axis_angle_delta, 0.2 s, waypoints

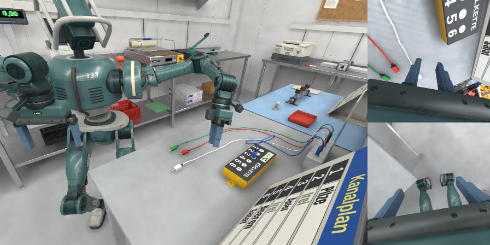R 417 8 144, 0 0 -100, 0 -100 0, 110. L 397 496 95, 34 -18 -92, 94 1 34, 32. Base. Camera 889 270 465, -85 19 -49, 19 98 6

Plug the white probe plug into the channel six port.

right position: 0.0 0.0 0.0
left position: 0.6 -2.2 -1.0; rotation: -0.80 0.14 0.59 9.4
base: 0.0 0.0 0.0
